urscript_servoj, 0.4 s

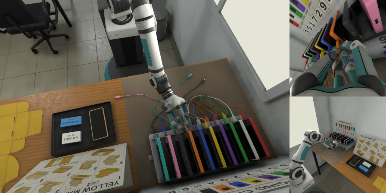R joints -13 41 102 -10 -42 -166, 811 210 916, 92 34 -20, -24 6 -97, 0, tips 0 -7 151, 20 -6 144, 8 -1 149, 1 8 150, -8 0 151. Torso joints 564. Base. Camera 921 6 1599, -39 5 -92, 18 98 -2
servoj([-0.2346, 0.7205, 1.7860, -0.1711, -0.7410, -2.8949])
rq_move(255)
set_thumb([0.000, -0.007, 0.151])
set_index([0.020, -0.006, 0.144])
set_middle([0.008, -0.001, 0.149])
set_ring([0.001, 0.008, 0.150])
set_little([-0.008, 0.000, 0.151])
set_torso([0.564])
set_base([0.000, 0.000, 0.0000])

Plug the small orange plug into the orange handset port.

servoj([-0.1837, 0.6520, 1.7555, -0.6139, -0.5028, -2.4738])
rq_move(237)
set_thumb([0.000, 0.013, 0.141])
set_index([0.011, -0.003, 0.140])
set_middle([-0.009, -0.012, 0.139])
set_ring([0.009, -0.012, 0.139])
set_little([0.015, 0.004, 0.139])
